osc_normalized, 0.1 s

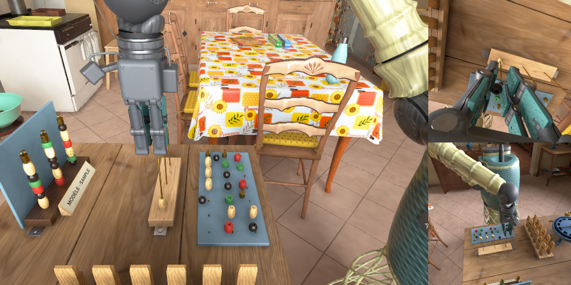R 674 -132 177, -1 0 -100, -6 -100 0, 16. Camera 613 266 427, -10 -84 -54, -100 9 4

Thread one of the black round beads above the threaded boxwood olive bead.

[0.005, -0.002, -0.001, 0.000, 0.000, 0.000, 0.81]
